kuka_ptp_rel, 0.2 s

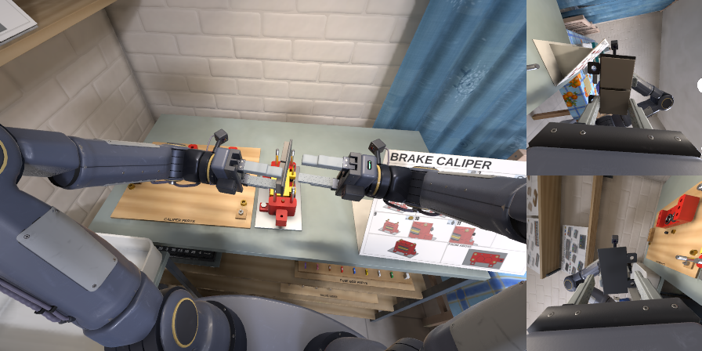R joints -35 20 -39 120 83 86 -61, 372 -7 1101, 0 100 0, 25 0 -97, 72. L joints 17 11 11 124 69 79 -59, 342 50 1094, -1 -100 0, -25 0 97, 50. Torso joints 453. Base. Head 12 50. Camera 47 16 1462, 62 13 -77, 20 -98 0

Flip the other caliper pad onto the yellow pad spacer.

R: PTP_REL {A1 -0.07, A2 0.07, A3 0.10, A4 0.07, A5 0.14, A6 -0.12, A7 -0.09}
L: PTP_REL {A1 -0.06, A2 0.01, A3 0.03, A4 -0.02, A5 0.05, A6 -0.06, A7 0.03}
L: GRIP(40.4)
